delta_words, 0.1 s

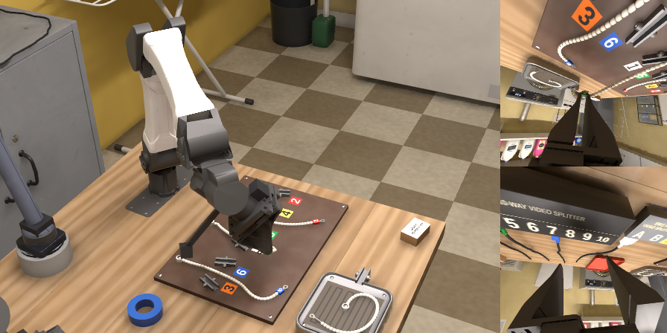R -322 789 538, 56 81 -19, 10 16 98, 75. L 2 812 896, 69 72 5, -7 0 100, 10. Camera 899, -2 58 82, 100 3 0

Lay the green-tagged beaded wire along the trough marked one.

L right 8 up 3 away 7 tipaway 1 ccw 1 close 10
